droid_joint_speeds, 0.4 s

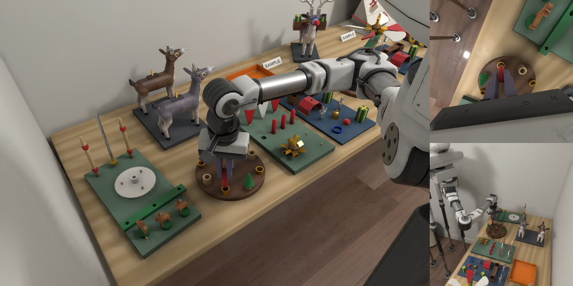R joints 34 77 -94 131 -102 96 -52, 541 195 95, 1 0 -100, 51 86 0, 12. Torso joints 672. Base. Camera 43 370 679, 71 -22 -67, -33 -94 -4

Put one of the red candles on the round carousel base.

[-0.01, -0.01, -0.07, -0.01, -0.07, -0.01, 0.01, 1.00, 0.000, 0.000, 0.000, 0.000]
